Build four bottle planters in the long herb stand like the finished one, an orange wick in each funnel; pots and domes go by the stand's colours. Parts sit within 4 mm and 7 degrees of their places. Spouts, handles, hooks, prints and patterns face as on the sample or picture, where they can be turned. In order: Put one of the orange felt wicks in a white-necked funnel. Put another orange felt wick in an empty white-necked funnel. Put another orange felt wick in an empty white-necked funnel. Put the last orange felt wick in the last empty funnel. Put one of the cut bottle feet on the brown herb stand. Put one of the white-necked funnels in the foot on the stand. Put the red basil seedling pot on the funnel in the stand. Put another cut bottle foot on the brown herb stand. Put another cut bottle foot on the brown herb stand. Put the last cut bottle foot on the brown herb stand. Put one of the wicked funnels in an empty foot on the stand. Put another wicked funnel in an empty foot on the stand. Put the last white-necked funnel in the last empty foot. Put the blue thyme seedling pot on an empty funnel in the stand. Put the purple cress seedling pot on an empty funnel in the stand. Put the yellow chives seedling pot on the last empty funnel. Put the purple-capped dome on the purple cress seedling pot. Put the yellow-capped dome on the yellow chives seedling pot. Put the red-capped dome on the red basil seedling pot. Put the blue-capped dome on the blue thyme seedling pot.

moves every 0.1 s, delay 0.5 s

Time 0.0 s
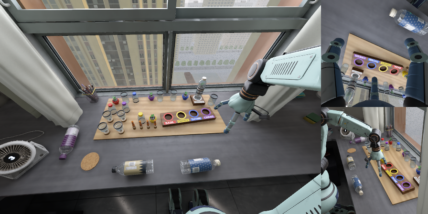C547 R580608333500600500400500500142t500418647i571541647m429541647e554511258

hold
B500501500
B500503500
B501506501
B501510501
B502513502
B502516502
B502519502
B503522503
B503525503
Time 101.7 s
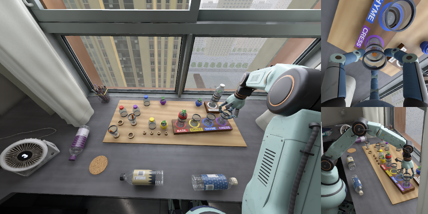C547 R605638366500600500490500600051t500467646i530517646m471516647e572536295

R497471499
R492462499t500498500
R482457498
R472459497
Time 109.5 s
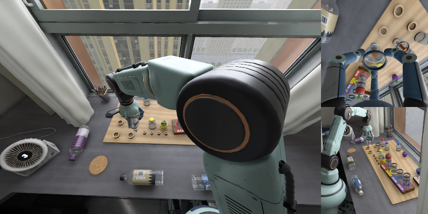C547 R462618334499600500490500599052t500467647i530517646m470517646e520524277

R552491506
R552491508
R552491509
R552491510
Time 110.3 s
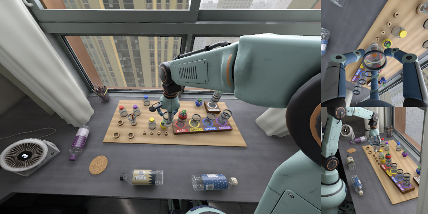C547 R508610337499600500490500599052t500467647i530517646m470517646e542513265

R551491517
R550493518
R550495520
R549499521
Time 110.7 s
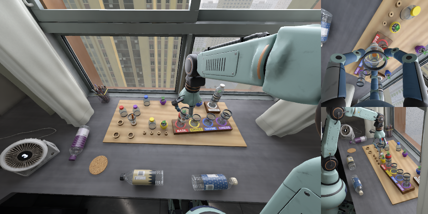C547 R527606342499600500490500599052t500467647i530517646m470517646e547512263

R547506521
R543514520
R536522518
R526524513
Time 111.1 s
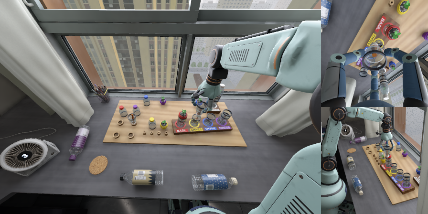C547 R552602350499600500490500599052t500467647i530517646m470517646e550514267

R515520508
R506513504
hold
hold
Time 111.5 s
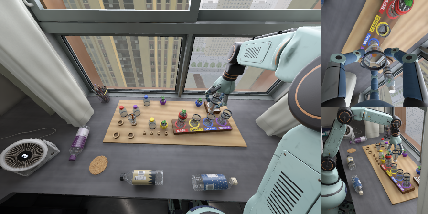C547 R570604358499600500490500599052t500467647i530517646m470517646e556519277

hold
R500500500
R500501500
R500508500
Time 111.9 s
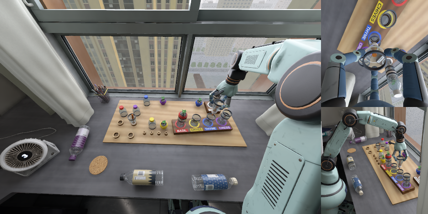C547 R580613363500600500490500599052t500467647i530517646m470517646e559523283

R501517500
R501529500
R500538500
R500541500
R500536500
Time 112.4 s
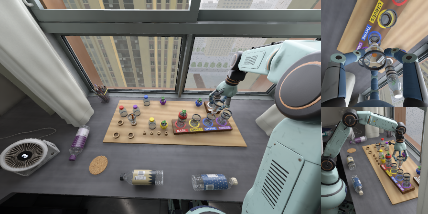C547 R580613363500600500490500599052t500467647i530517646m470517646e559523283

R500527500
R500518500
R500508500
hold
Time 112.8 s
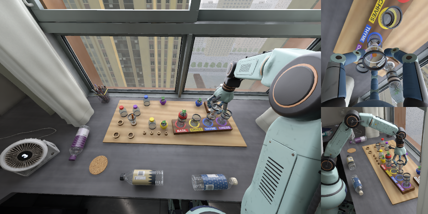C547 R580625363500600500490500600052t500467647i530517646m470517646e560526287

Rt500503499i495496498m505498498
hold
Rt500502499i497497499m504499499
R500501500t500501500i499500500m501500500
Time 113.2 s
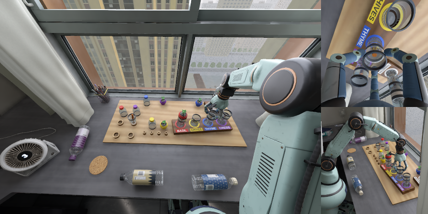C547 R580638363500600500490500600052t500467647i530517646m470517646e561530291

R500502500t500499500i501501500m499501500
Rt500497500i502502500m497501500
R500500500t500495500i504503500m495502500
R500493500t500491500i508505500m492504500
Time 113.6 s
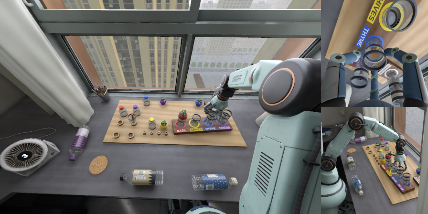C547 R580638363500600500490500600052t500467647i530516646m470517646e561530291

R499484500i506504500m494503500
R497473500
R494463500
R485457500
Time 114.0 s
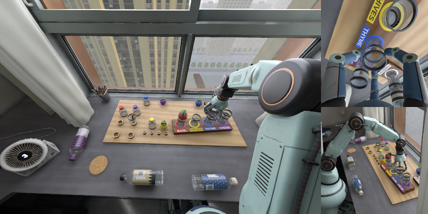C547 R580639363500600500490500600055t500465647i531517646m469518646e561530291

R475458500
R465466501
R456476501
R450487502
